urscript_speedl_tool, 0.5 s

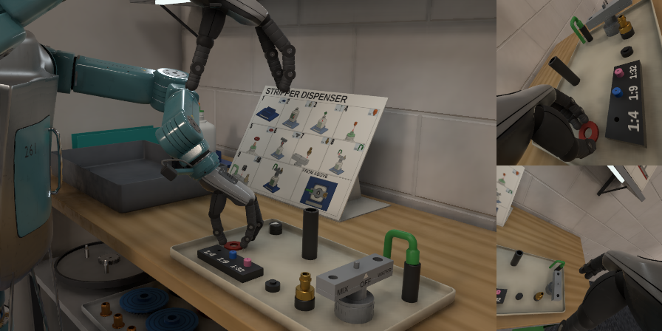R -13 47 664, 0 100 0, 100 0 9, 96, tips 15 -12 123, 21 106 124, 4 106 125. L -23 359 903, 0 100 0, -99 0 10, 26, tips 15 -24 124, 24 -65 126, 6 -65 125. Base. Camera 381, 0 23 97, 100 -1 0

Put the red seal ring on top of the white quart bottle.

speedl(in_tool([0.000, 0.000, 0.000, 0.00, 0.00, 0.00]), a=5) # right
rq_move(0) # right
set_thumb([0.000, 0.000, 0.000]) # right
set_index([0.000, 0.000, 0.000]) # right
set_middle([0.000, 0.000, 0.000]) # right
speedl(in_tool([0.000, -0.001, -0.033, 0.00, 0.00, 0.00]), a=5) # left
rq_move(242) # left
set_thumb([-0.001, -0.004, -0.001]) # left
set_index([-0.001, 0.003, -0.001]) # left
set_middle([0.000, 0.000, 0.000]) # left
set_base([0.000, 0.000, 0.000])
